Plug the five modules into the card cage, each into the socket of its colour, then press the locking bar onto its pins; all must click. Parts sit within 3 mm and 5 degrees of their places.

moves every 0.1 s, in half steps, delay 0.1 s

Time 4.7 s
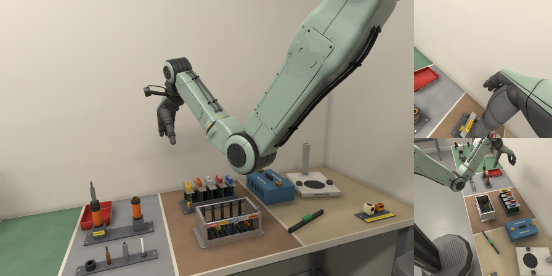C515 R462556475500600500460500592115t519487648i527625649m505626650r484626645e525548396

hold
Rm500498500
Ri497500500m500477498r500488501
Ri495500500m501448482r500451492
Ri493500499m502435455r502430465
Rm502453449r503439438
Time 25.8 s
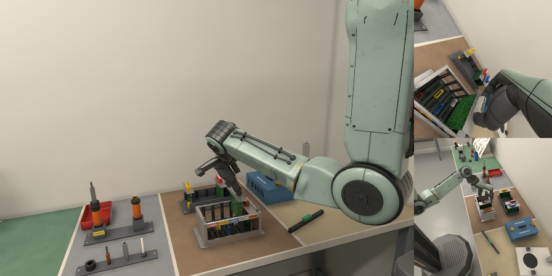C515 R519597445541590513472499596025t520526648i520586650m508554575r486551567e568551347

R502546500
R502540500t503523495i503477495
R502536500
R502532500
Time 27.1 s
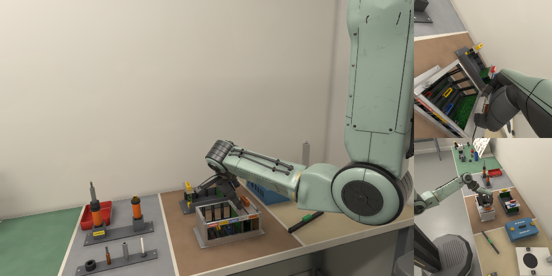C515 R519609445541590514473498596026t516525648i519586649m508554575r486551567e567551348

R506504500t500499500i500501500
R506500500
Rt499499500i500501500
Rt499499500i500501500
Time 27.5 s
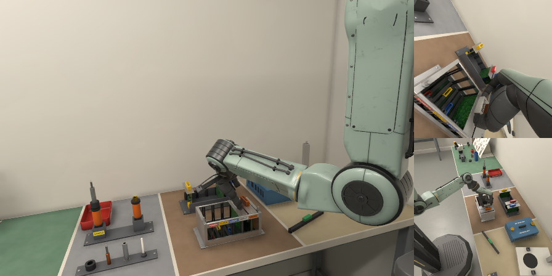C515 R519608445541590513472499596029t517523648i519588650m508554575r486551567e568551347

Rt499497500i500503500
Rt501496500i500505500m500499504r500499504
Rt502496500i500506500m500499507r500499506
Rm500501508r500499507
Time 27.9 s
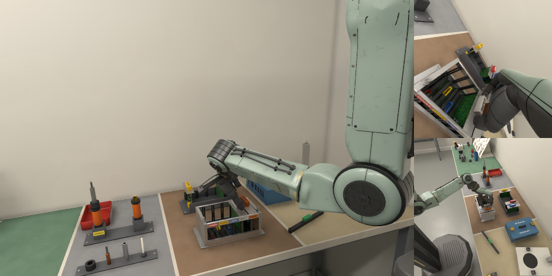C515 R520608445541590513472499596033t517520648i519591650m508553577r486551569e568551347

R500490500t502499500m500500507r500499507
R500478500t503498501m500500507r500499506
R498460506m500499505r500499505
R496448514t501498500m500499504
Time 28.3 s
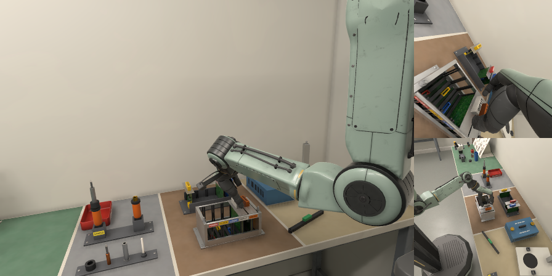C515 R520605445541590513471499596037t519518649i519595650m508553587r486549578e568551347

R492456534t500499500
R487474556m500500501
R481490578500500500500
R477500592
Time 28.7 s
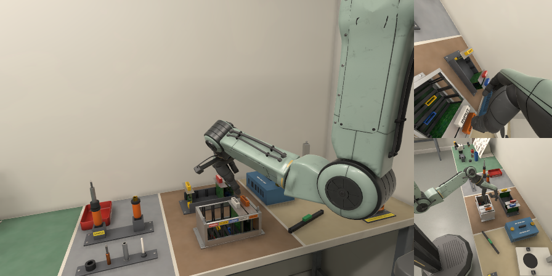C515 R518597454541590513471499596038t520516649i519595650m508552590r486549579e563551352

R477502596500498502500
R477504596502498502500
R477502596
R477502596
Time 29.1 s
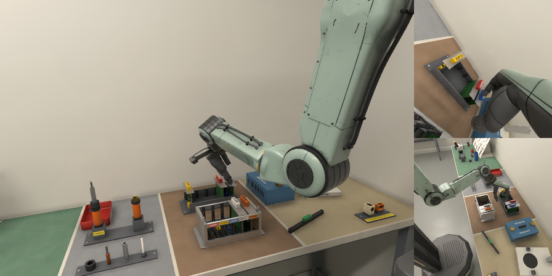C515 R512598479540591513471499596038t520516649i519595650m508552590r486549580e550548372

R477508590
R479514580
R485518556502498502500
R494518528
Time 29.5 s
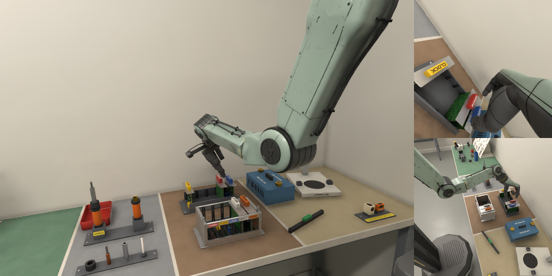C515 R508600495540591513471499596038t520516649i519595650m508552590r486549580e543543385

R498514508
hold
hold
R500502500
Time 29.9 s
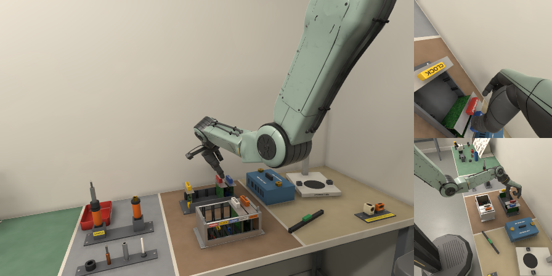C515 R507602497540591514470498595038t520516649i519595650m508552590r486549580e542542388

hold
hold
hold
R500508498
R500518500
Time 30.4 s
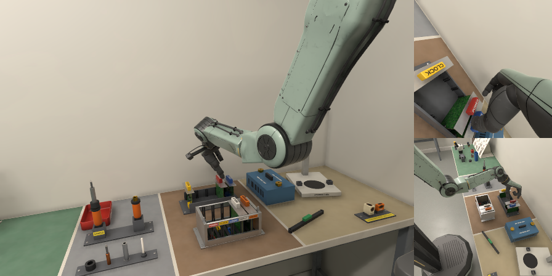C515 R507602497539591515470498595038t520516649i519595650m508552590r486549580e542542388

R500524500
R502524500t500502500i500499500
R502522500t500505500i500495500
R500516500t500508500i500492500
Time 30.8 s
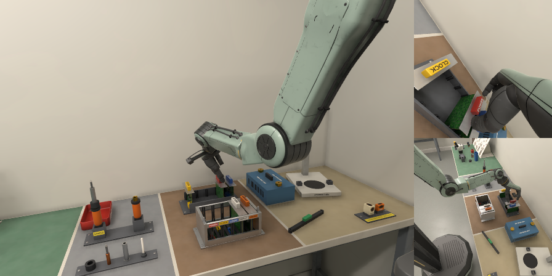C515 R508608497540591514470498595037t520517649i519595650m508552590r486549580e542542388

R500508500t500501500i500499500
Rt501506500i501495500m500500499r500500499
Rt502513498i502489498m500500496r500500496
Rt502521496i502480496
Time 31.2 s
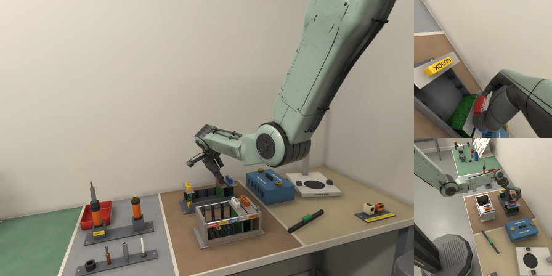C515 R508609497540591514470498595031t519521649i520591650m508552590r486549579e542541389

Rm500500496r500500496
Rt502519496i502480496m500500496r500500497
R500500500m500500496r500500497
R500488500m500500496r500501497
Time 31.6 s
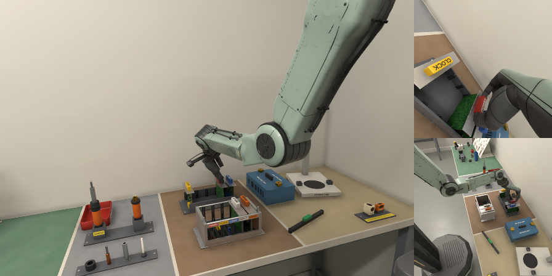C515 R508609497540591514470498595025t519526648i519587649m508553584r486549574e542541389

R500474500m500500496r500501497
R500456500
R500438500m500500497r500501497
R498420496500500498500m500501497r500501497
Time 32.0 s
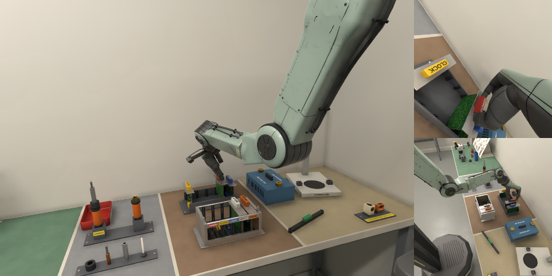C515 R508604497539591515470498595025t519526648i519587649m508553579r486550571e542542388

R496412486
R494418466
R491432444
R485456420500502500500
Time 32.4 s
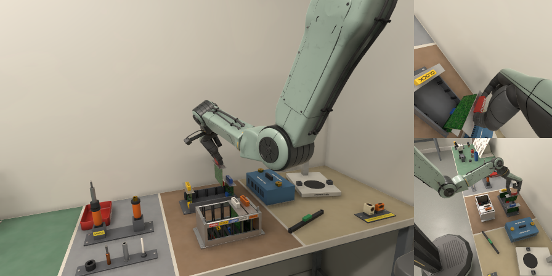C515 R507585494540591515470497595026t519525648i519587649m508554577r486551568e543543385

R481480404
R481494398502500500500
R481498398502500500500
R481502398
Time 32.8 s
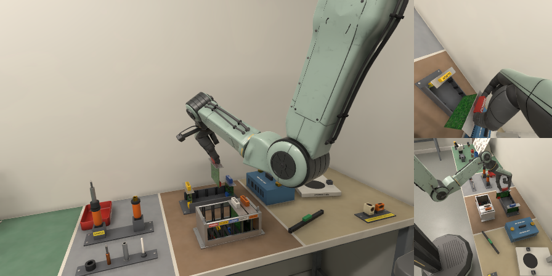C515 R503579474539591516470496595026t519525648i519587649m508554576r486551568e547547372

R481502400500502500500
R481502398
R481504400500500500500
R483516416
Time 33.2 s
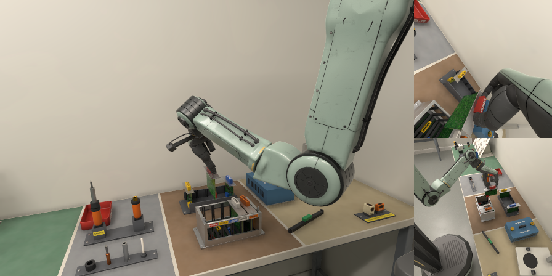C515 R499579451539591518470494595026t519525648i519587649m508554576r486551568e553550360

R487528438
R492530464
R498526486
R500516498t500519496i503481496m500501499r500501499
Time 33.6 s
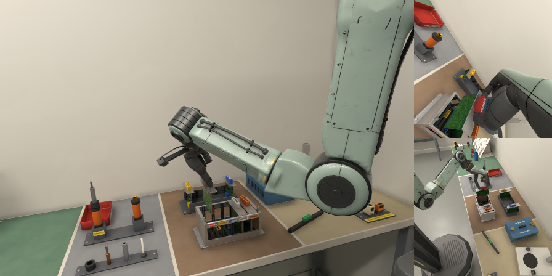C515 R496583437539590518470494595026t519525648i519587649m508554576r486551568e558551355

R500506500
R500502500
hold
hold
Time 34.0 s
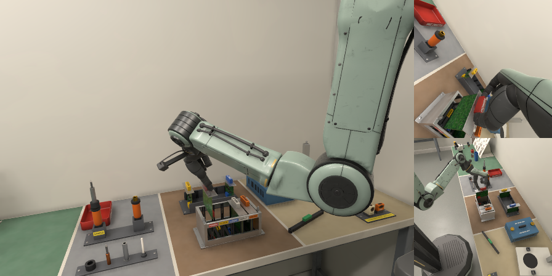C515 R496586437539591518470494595026t518526648i520587649m508555576r486552567e559551355

hold
hold
R498502500502502500500
R498504500
R498504500502502502500
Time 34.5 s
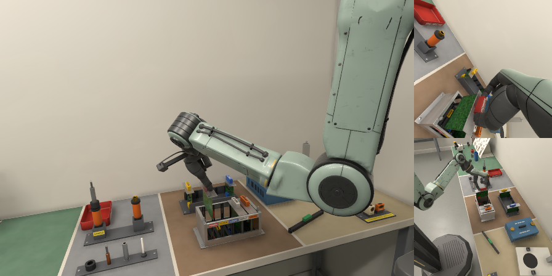C515 R496586437539590518471493596026t518526648i520587649m508555576r486552567e558551355

R498506500
R498510500
R500510500
R500506498
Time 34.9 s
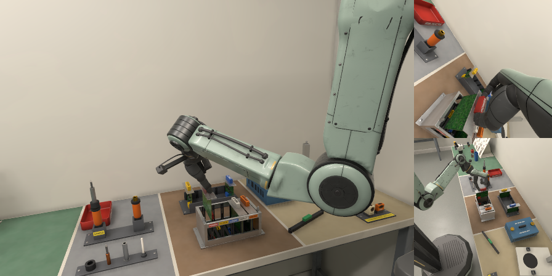C515 R495588437538591518472493596026t518526648i520587649m508555576r486552567e559551355

R500504496
R500506498498502500500
R500508504496502498500t503519496
R498508508494500498500
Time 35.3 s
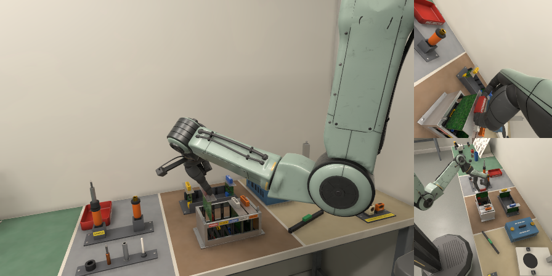C515 R495589437539591517473493596026t518526648i520587649m508555576r486552567e559551355

R498508508492500498500
hold
R500500502
hold
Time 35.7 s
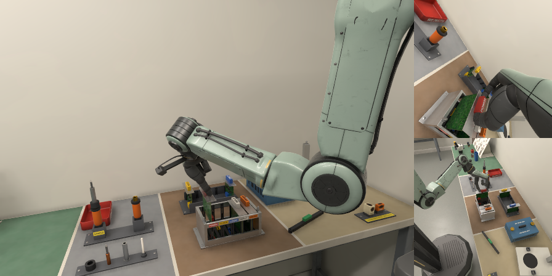C515 R495591438540591514473498596026t518525648i520587649m508555576r486552567e556550356

R500498500
R500500500t502523495i503478495
R500510500t503528493i504473493
R500522500t503529492i504472492
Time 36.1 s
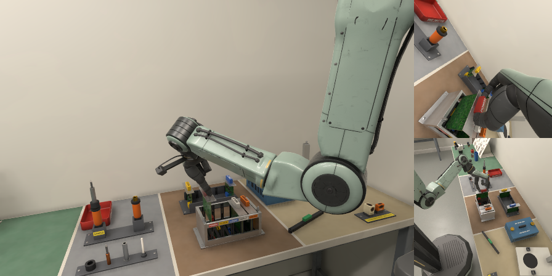C515 R495591438540591514473498596026t518526648i520586650m508555576r486552567e556550356

R500538500t503530492i504471492
R500548500t503529492i504472492
R500550500
R500546500t503527493i504474493
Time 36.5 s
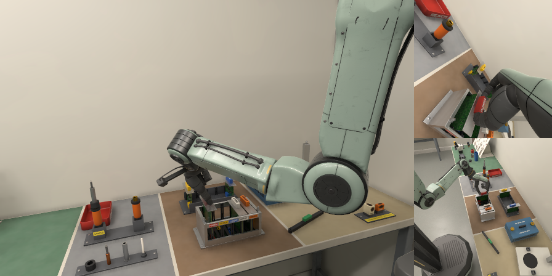C515 R495600438540591514473498596026t518526648i520586649m508555576r486552567e557550356

R502540498t504526494i503475494
R502536500t504525494
R502532500i503476494
R502530500t505523495
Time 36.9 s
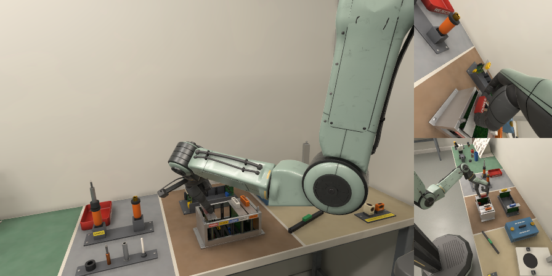C515 R495607438540591514473497596026t516526648i519587650m508555576r486552567e557550356

R504532500t505523495i503478495
R504534500t505522495
hold
Rt506523495i504477495
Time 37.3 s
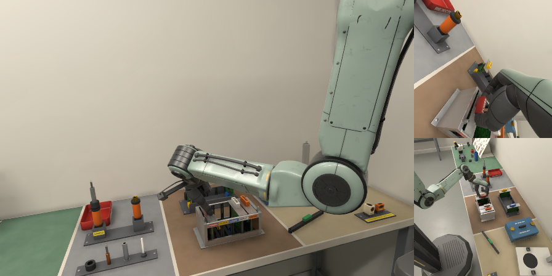C515 R495609438540591514474497596026t515526648i519586650m508555576r486552567e556550356

Rt506525495i504475494
Rt506527494i504474493
Rt505521496i503480496
R506518500t502507499i501493499
R506506500t500499500i500501500
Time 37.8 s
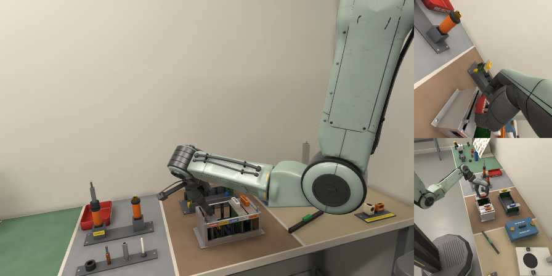C515 R495609438540591514474497596026t515526648i519587650m508555576r486552567e556550356

R504502500
R504500500t499499500
R504500500500498500500t500499500i500501500
Rt499497500i500503500
